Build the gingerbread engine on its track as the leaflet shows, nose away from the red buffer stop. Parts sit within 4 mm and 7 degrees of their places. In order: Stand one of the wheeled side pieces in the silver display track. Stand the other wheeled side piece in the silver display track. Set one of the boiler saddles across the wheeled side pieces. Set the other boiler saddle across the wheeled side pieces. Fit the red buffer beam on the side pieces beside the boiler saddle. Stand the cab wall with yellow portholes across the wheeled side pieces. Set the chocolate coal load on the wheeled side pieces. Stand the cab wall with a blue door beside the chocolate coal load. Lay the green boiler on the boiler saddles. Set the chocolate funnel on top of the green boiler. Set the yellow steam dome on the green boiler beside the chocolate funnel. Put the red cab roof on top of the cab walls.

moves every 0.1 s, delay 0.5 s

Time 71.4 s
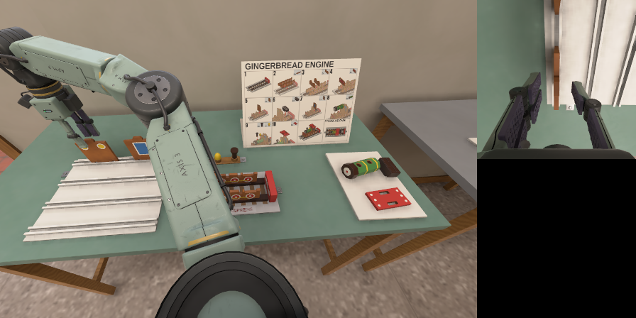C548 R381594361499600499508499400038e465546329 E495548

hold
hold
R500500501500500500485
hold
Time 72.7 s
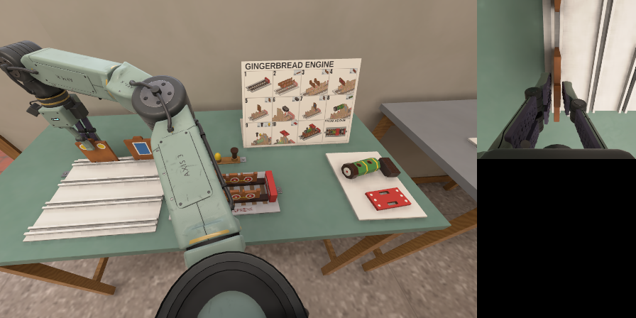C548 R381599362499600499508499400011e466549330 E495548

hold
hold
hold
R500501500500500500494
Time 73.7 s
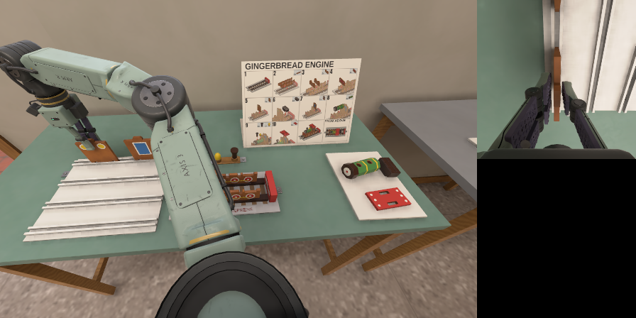C548 R381599362499600499508499400013e466548330 E495548

hold
hold
hold
hold
hold
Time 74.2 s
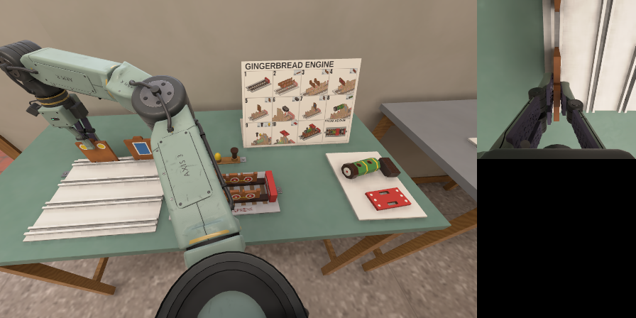C548 R381599362499600499508499400009e466548330 E495548

R500500500500500500495
hold
hold
hold
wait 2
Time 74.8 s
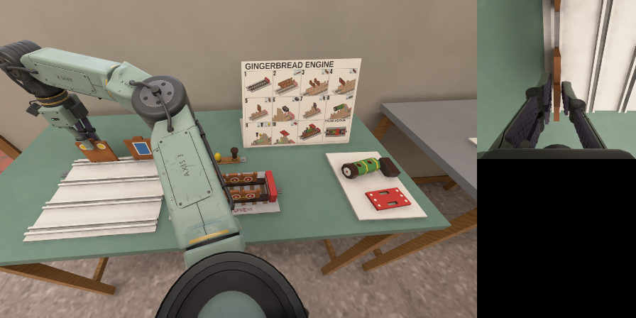C548 R381599362499600499508499400014e466548330 E495548

R500494500
R500488500
R500487500
R500490500
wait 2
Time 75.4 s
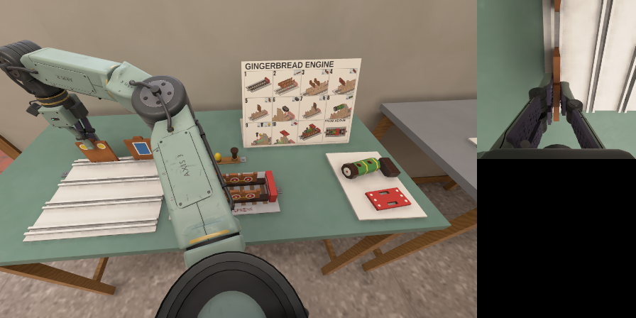C548 R381599362499600499508499400008e466548330 E495548

hold
R504491499
R508480497500498500500
R516467495500495500500
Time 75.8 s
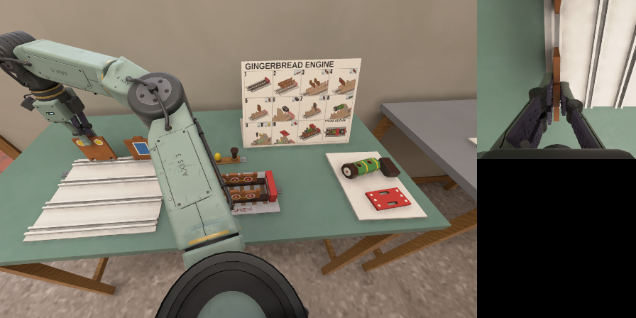C548 R381595362499600499508499400008e465547329 E495548

R522458494500493500500
R528454493500492500500
R533455491500490500500
R540467489500486499500
R546479487500482499500
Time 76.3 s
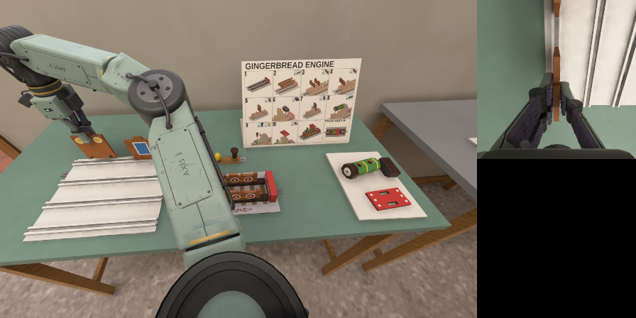C548 R383591361499600499509499400008e466545329 E495548

R548492487499481499500
R548499486499480500500
R546504487499480499500
R545505487499480499500
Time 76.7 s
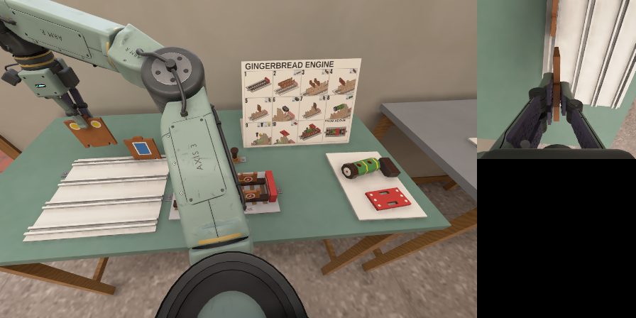C548 R394573358499600500520500402008e476535328 E495548

R542505488499480499500
R542505488499480500500
R542505488499480500500e541508495
R542505488499481499500
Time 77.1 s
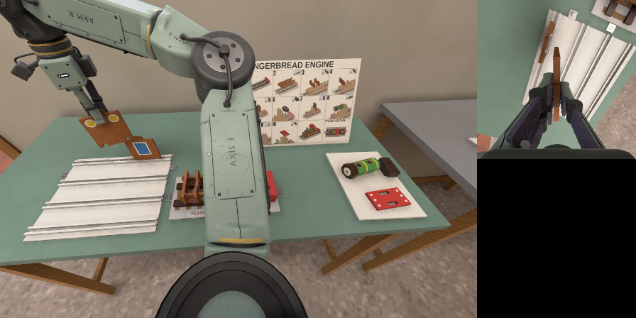C548 R412568353499600500545501411008e496532329 E495548

R542505488499480499500
R541505489499480500500
R543506489499480500500
R543505488499481499500e537515488
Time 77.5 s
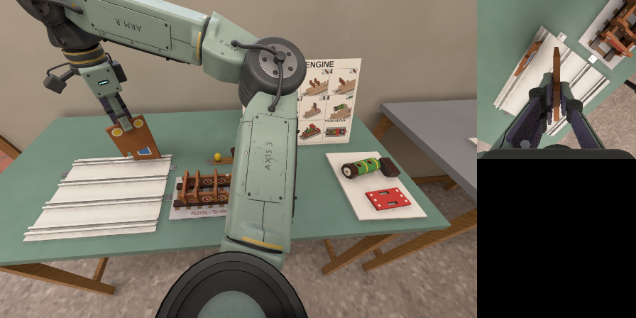C548 R430570347499600501568501427008e515534329 E495548

R543505488499481499500e539504479
R545505487499480499500e541504475
R548506486499480500500e544502468
R550507486499480500500e545502462
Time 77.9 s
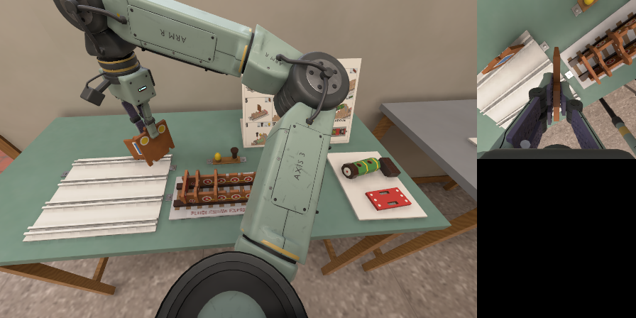C548 R447572342499600500586501449008e532539326 E495548

R550508486500482500500e543503458
R549512486500483499500e540503455
R537516489499488499500e530506465
R523518493499493499500e518510480
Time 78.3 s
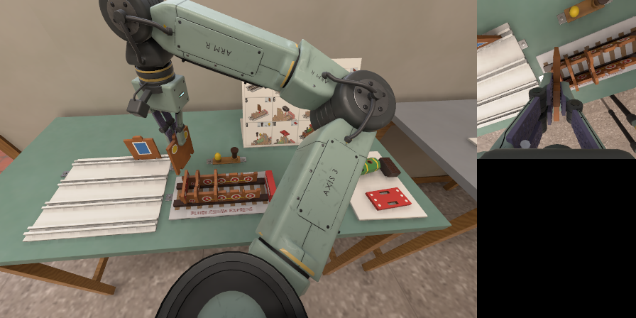C548 R465574337499600500596501474008e548542318 E495548

R511514497499497500500e510508490
R505509499e505499492
hold
R501501500
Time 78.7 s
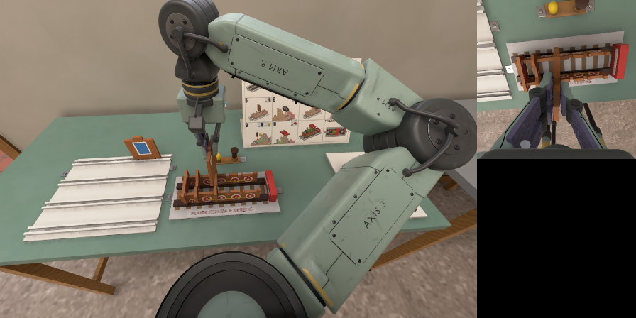C548 R485577331499600501600501500008e566544301 E495548

hold
R500500500
hold
hold
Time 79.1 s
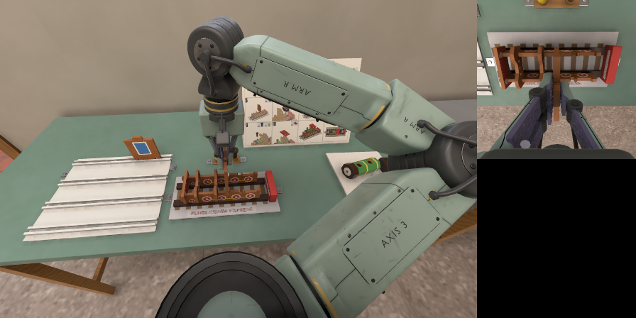C548 R492583329499600500600501507008e572547294 E495548

R500504500500499499500
R500508500
R499510500
R499510500
R500510500
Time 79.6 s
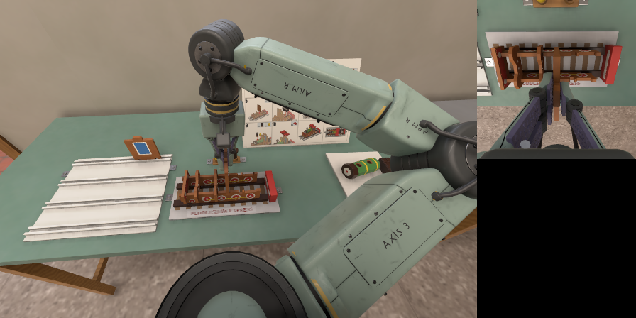C548 R492584329499600499600501507008e572546294 E495548

R500510500
R500508500
R500505500
R500503500
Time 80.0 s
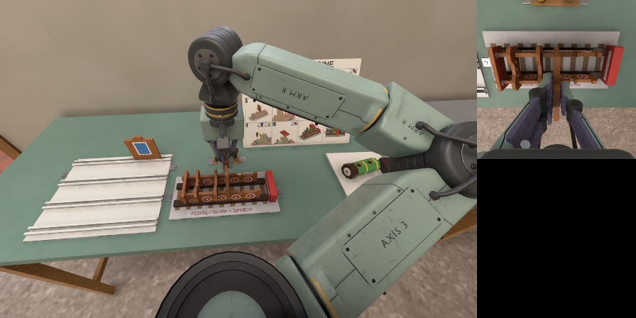C548 R492586329500600499600500507008e572547294 E495548

hold
hold
hold
R500499500500500500540
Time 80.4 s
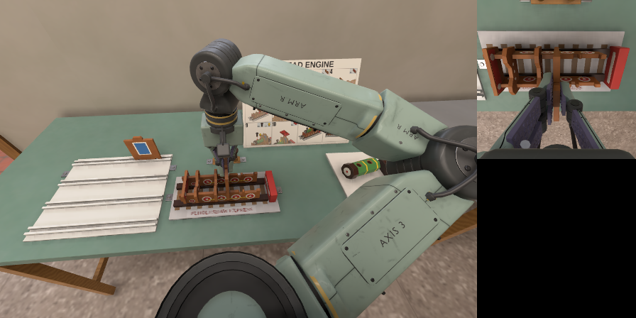C548 R492590329500600499600500507008e573549295 E495548

R500498500500500500540
R500498500500500500540
R500497500500500500540
R500490500500500500540
R501480500500500500540
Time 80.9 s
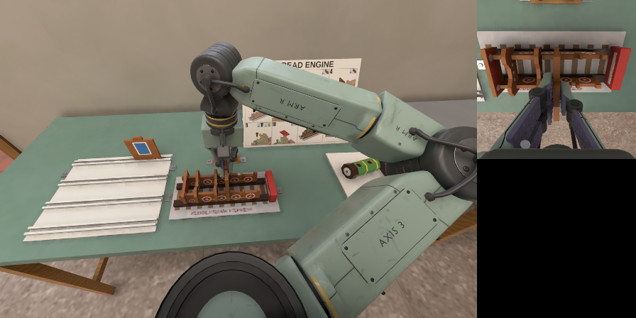C548 R492591330500600499600500507008e573550295 E495548

R503465501500501500540e496482495
R509458502500502500536
R526471504500507500500
R544493507500512500500e517499465
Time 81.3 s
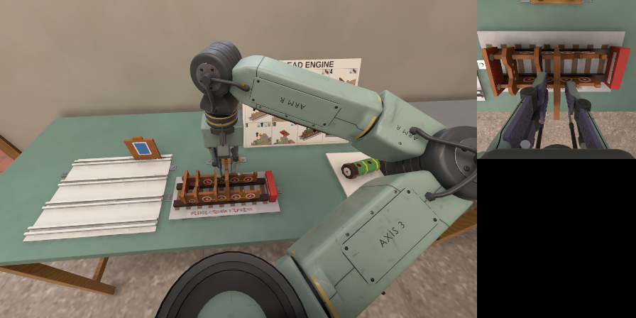C548 R492591330500600500600500507024e573549295 E495548

R554507509500515500500e520498454
R555511509500516499500e518502457
R555512509500518499500e516510464
R555513509500519500500e512505463
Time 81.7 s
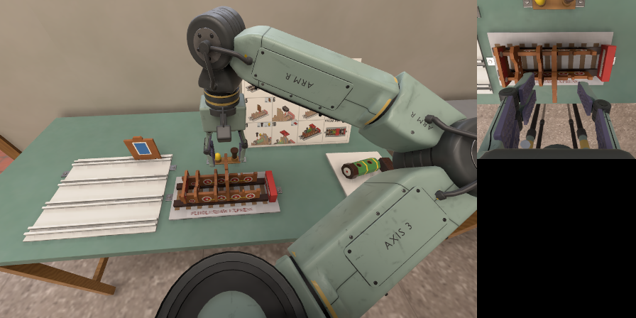C548 R494578330500600500600500506064e571544293 E495548

R553512509500519500500e506494463
R551511508500519499500e504494469
R550512508501520499500
R550512508501520499500
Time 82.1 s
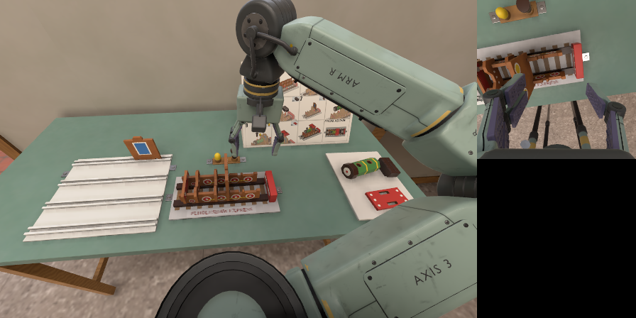C548 R513578333500600500599500487082e579544277 E495548

R549511508500519499500
R547510508500519499500
R548511508500520499500
R548511508500520499500
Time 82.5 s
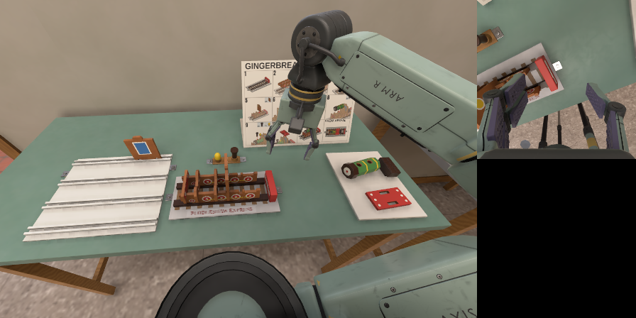C548 R535582337499600499592500461082e582544263 E495548

R548511509501519499500
R548511509501519499500
R548511508500519499500e500501501
R549511509500519499500
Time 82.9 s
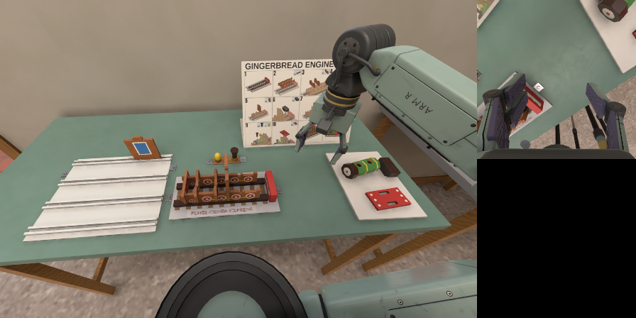C548 R555587340499600499578500437082e584547257 E495548

R551512509501519499500
R552512509501519499500
R553512510500519499500
R554512511500518499500
